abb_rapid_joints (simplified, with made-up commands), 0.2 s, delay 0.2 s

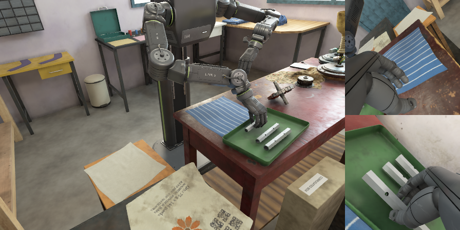R joints 60 32 -84 86 35 -53 59, 585 -91 791, -1 5 -100, 98 18 0, 15, tips 13 25 105, 18 53 105, 3 52 105, -11 50 102, -23 48 92. L joints 57 59 -75 129 81 -55 -20, 360 100 896, 0 0 -100, -9 100 0, 26, tips 12 -20 105, 18 -58 105, 3 -59 105, -10 -59 102, -23 -61 92. Torso joints 716. Base. Camera 1007 -778 1305, -71 48 -52, 59 80 -7
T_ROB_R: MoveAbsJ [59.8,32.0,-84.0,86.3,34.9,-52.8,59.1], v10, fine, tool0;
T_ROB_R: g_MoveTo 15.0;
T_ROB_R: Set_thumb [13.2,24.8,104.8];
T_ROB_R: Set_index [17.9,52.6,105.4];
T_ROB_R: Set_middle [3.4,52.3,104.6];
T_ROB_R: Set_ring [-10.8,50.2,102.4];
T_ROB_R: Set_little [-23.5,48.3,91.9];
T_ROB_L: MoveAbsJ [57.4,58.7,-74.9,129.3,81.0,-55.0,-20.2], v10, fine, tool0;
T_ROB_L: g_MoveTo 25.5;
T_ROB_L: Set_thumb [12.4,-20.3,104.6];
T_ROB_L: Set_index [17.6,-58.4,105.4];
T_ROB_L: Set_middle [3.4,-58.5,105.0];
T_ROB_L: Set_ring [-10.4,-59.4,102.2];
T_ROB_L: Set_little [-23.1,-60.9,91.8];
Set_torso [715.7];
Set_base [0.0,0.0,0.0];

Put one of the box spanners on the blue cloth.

T_ROB_R: MoveAbsJ [62.1,33.5,-82.6,90.3,37.4,-56.5,58.2], v80, fine, tool0;
T_ROB_R: g_MoveTo 0.4;
T_ROB_R: Set_thumb [13.7,34.5,102.1];
T_ROB_R: Set_index [17.7,48.2,104.5];
T_ROB_R: Set_middle [3.4,51.2,104.3];
T_ROB_R: Set_ring [-10.4,48.1,102.4];
T_ROB_R: Set_little [-23.4,48.3,91.9];
T_ROB_L: g_MoveTo 25.8;
T_ROB_L: Set_thumb [12.1,-20.3,104.1];
T_ROB_L: Set_index [17.6,-58.6,105.4];
T_ROB_L: Set_middle [3.5,-59.4,105.2];
T_ROB_L: Set_ring [-10.4,-59.9,102.3];
T_ROB_L: Set_little [-23.0,-60.8,91.8];
Set_base [0.0,-0.1,0.0];
